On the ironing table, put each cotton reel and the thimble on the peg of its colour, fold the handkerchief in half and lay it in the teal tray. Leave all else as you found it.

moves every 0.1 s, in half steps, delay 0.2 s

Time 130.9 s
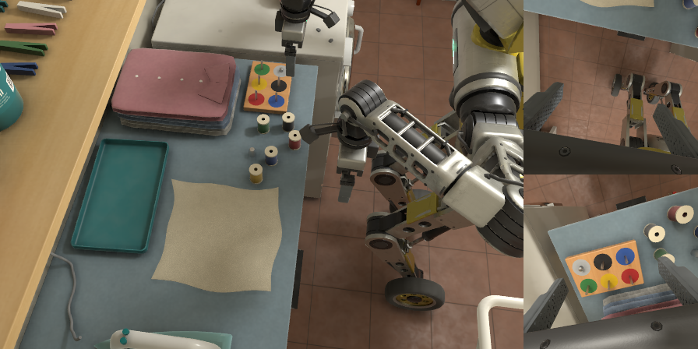C558 R518731476500600500482500402110e562685532 L540719384500600500517500598110e591669333

hold
Le494510495
Le485528490
Le480538487
Le480536489
Le481534491
Le483532492
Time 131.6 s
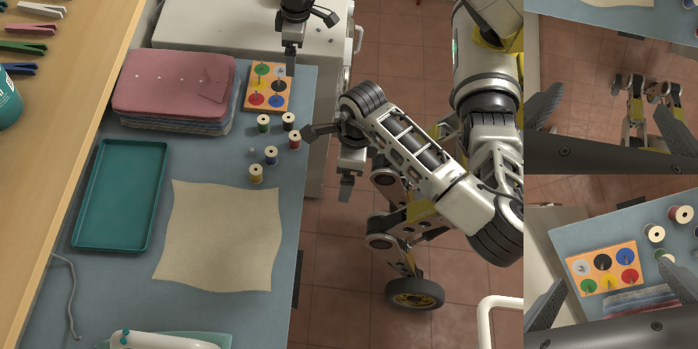C558 R518731476500600500482500402110e562685532 L540719384500600500517500598110e588674331

hold
hold
hold
B500500502
B500500508
B500500518
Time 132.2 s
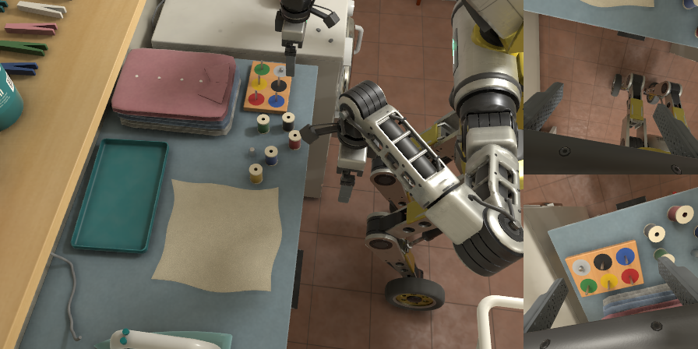C558 R518731476500600500482500402110e562685532 L540719384500600500517500598110e585680330

B500500529
R499500498 L501500498 B500500538
B500500547
B500500555
R501500498 B500500563
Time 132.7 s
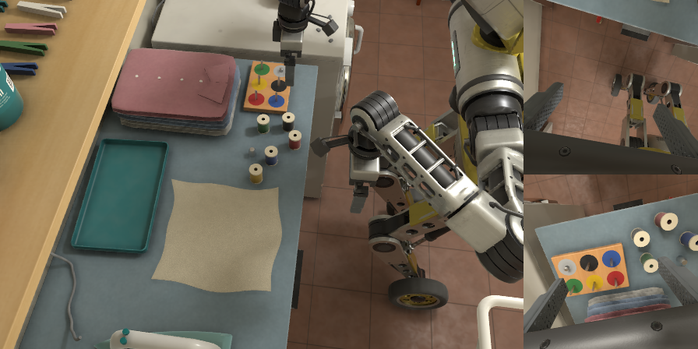C558 R516731467500600500490500400110e555685526 L546719377500600500509500600110e595680326

B500500568
B500500573
L502500499 B500500577
B500500580
B500500580
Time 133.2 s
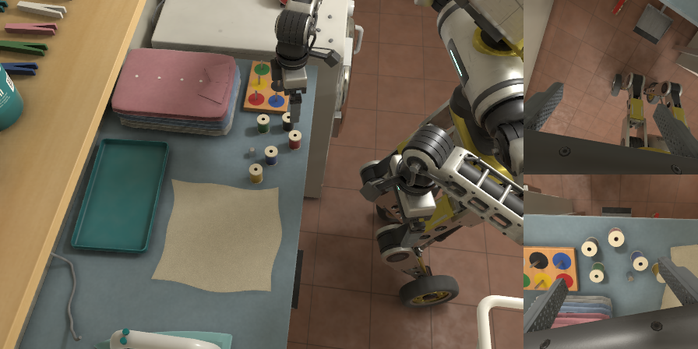C558 R515731438500600500515500401110e539685506 L565719359500600500485500599110e625680321

B500500580
B500500579
B500500576
B500500571
B500500565
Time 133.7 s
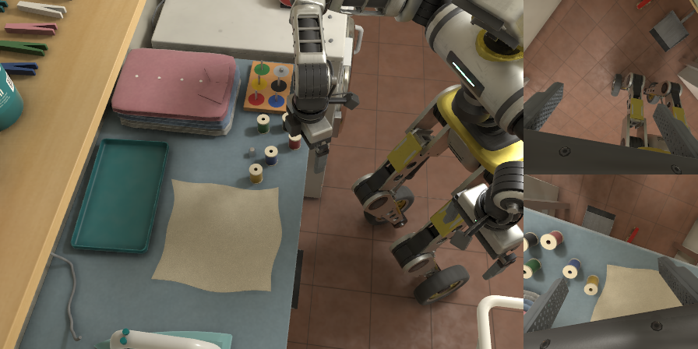C558 R523731404500600500543500410110e526685476 L595719343500600500456500590110e663680325

B500500559
L498500501 B500500552
Le497504497 B500500544
R498500501 B500500534
B500500525
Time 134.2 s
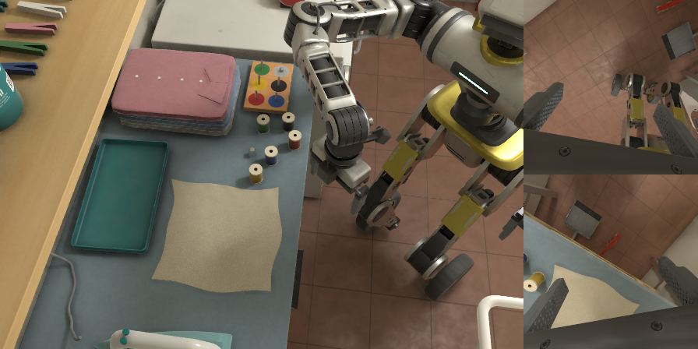C558 R537731380500600500564500423110e522685450 L621719338500600500436500577110e692680337

B500500515
R499500502 L498500501 B500500504
B503500492
B506500481
L498500499 B510500470
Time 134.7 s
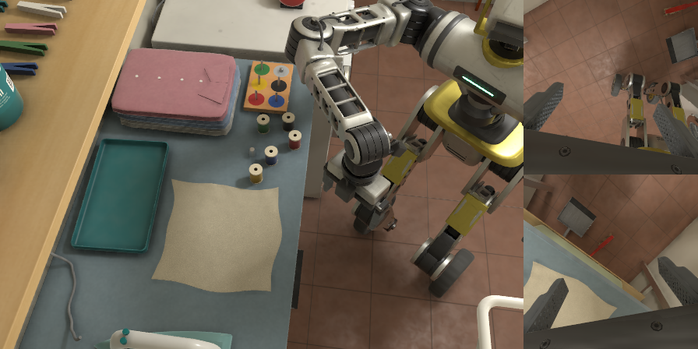C558 R542731373500600500570500428110e522685441 L630719338500600500430500572110e700681342

R498500501 L498500499 B514499459
B518499449
R496502501 L496500501 B520499440
B522499433
L498500501 B524498428
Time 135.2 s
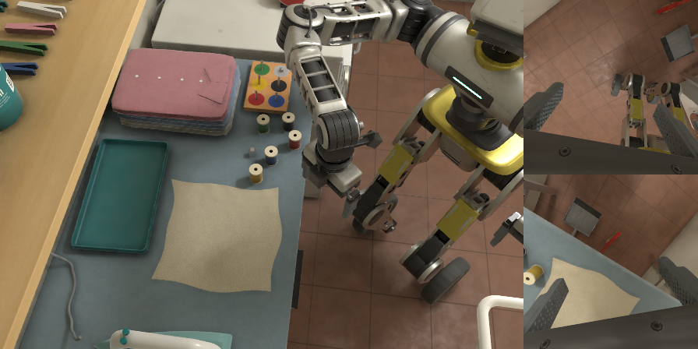C558 R529731381500600500560500420110e517685451 L611719335500600500440500580110e681681330

B526498424
B526498422
B526498422
B525498424
B524499428
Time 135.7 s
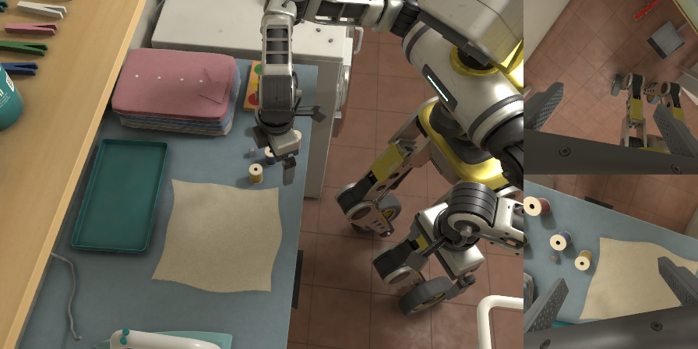C558 R503731403500600500536500407110e512685474 L570720337500600500464500593110e636680313

B522499433
L502500499 B520499440
B517499448
B514499458
B511500469
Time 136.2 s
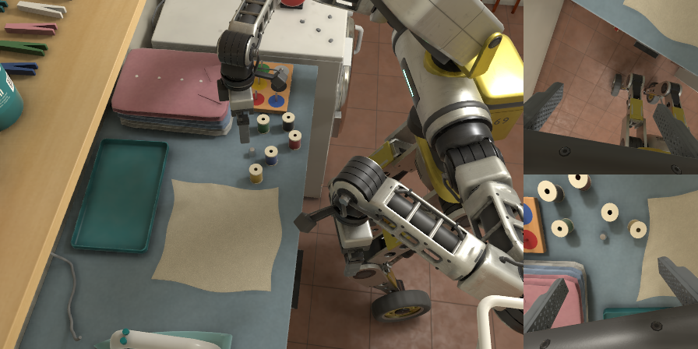C558 R486731431500600500510500401110e513685497 L533720349500600500489500599110e590680308

L502500499 B507500480
R501500498 L501500498 B503500491
R501498498 L503500497
hold
L500500500
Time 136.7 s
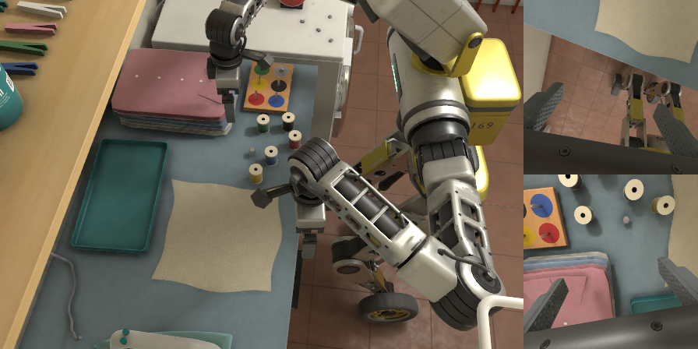C558 R481731443500600500500500400110e515685506 L519720356500600500500500600110e572680310

hold
hold
hold
R503504495499506498460
R505506490499512498460
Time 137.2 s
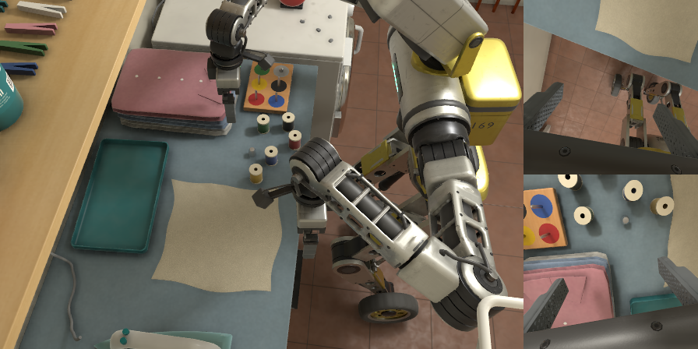C558 R481731442500600500500500400110e515685505 L519719356500600500500500600110e573681310

R508510485501520496460
R511512482500526494474
R513512482498530494500
R513512482498534494500
R511512482498536492500
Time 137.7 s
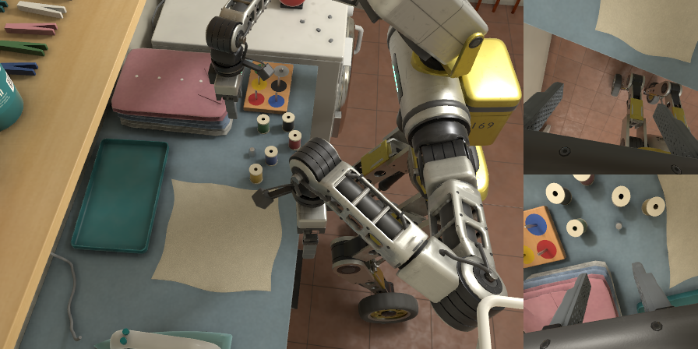C558 R483733439504600500483500401052e514686503 L519719356500600500500500600110e573681310

R510512483498536492500
R511512482496534493500
R511510482496534493500
R510510483496534495500
R510510483496534495500
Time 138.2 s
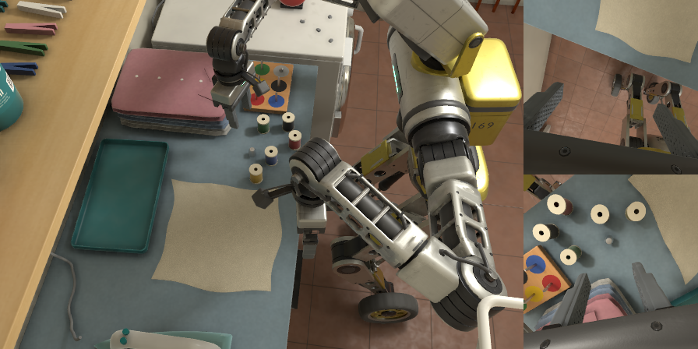C558 R486736434509599495452500412052e513688501 L519719356500600500500500600110e573681310

R510510483494534495500
R508508483494536493500
R508510483494536493500
R510510483494534495500
R510510483495534497500
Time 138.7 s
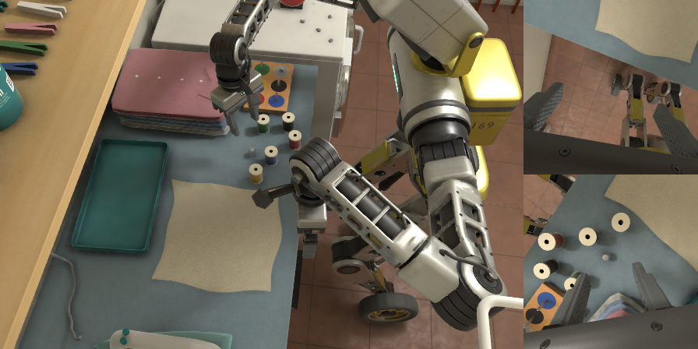C558 R489739429512598487426500433052e513689501 L519719356500600500500500600110e573681310

R507508481494534495500
R507510481493534496500e502496506
R507510481493536498500
R507510481493536498500
R507510481493534498500
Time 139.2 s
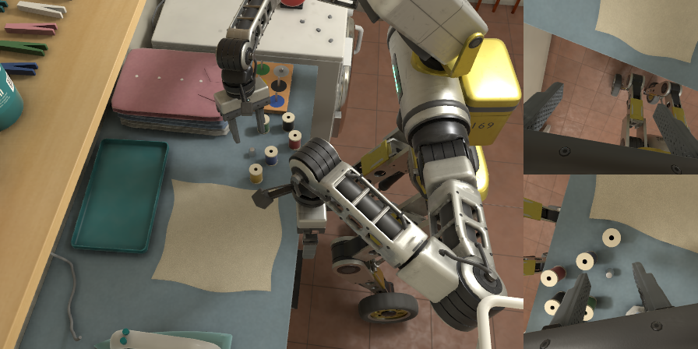C558 R491742424510597478408500460052e513690503 L519720356500600500500500600110e573681310

R507512481493534498500
R508512479491534498500
R509512481494530500500
R508510483496526499500
R506508486496518499500
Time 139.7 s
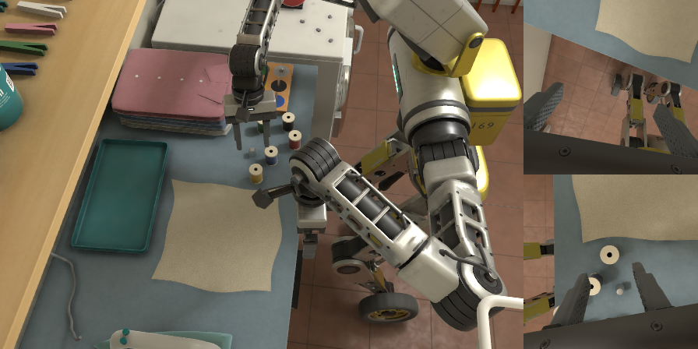C558 R493745419503595469400500491052e513690504 L519719356500600500500500600110e573681310

R503506489496512501500
R503504495498506501500
hold
hold
R499514498
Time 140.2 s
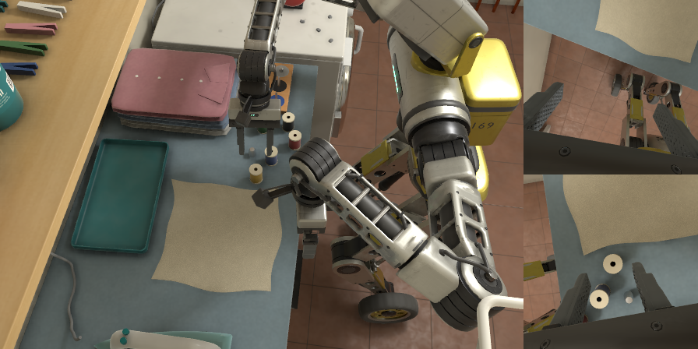C558 R494746416498594467400500504052e513690504 L519719356500600500500500600110e573681310

R498532494
R500550492
R499562490
R499564490
R497558490
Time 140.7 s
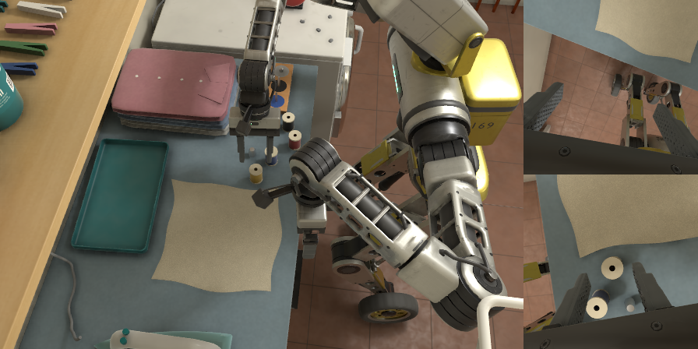C558 R494754415499594467400500504052e512693503 L519719356500600500500500600110e573681310

R498544492
R501532496
R499516498
hold
hold
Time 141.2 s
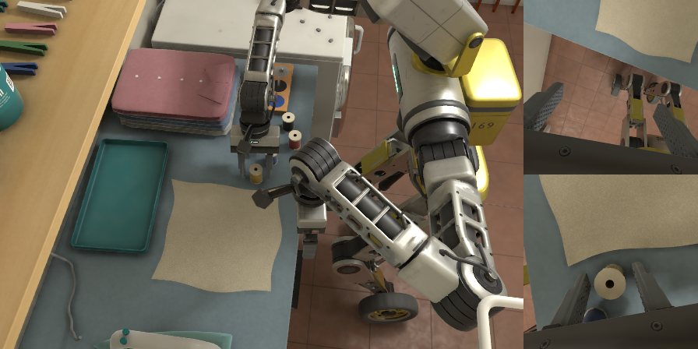C558 R494767413499594467400500504052e511700500 L519719356500600500500500600110e573681310

hold
R502500499500500500472
hold
R500500500
hold
R500490500
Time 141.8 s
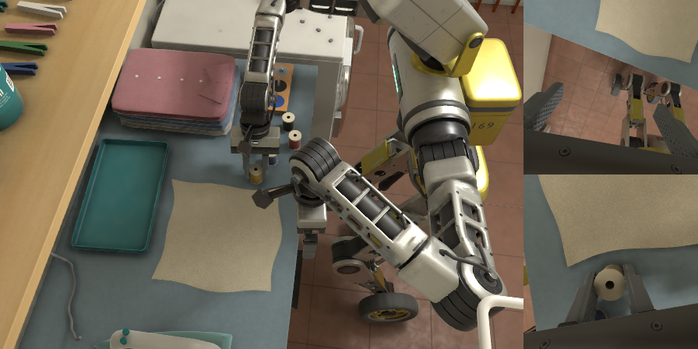C558 R494767413499594467400500504031e511701500 L519719356500600500500500600110e573681310

R500472500500502500492
R499452504500506500500
R498438513500512500500
R495436533500518500500e512456534
R495444556500522500500e518458553
R498458578500528500500e525466570
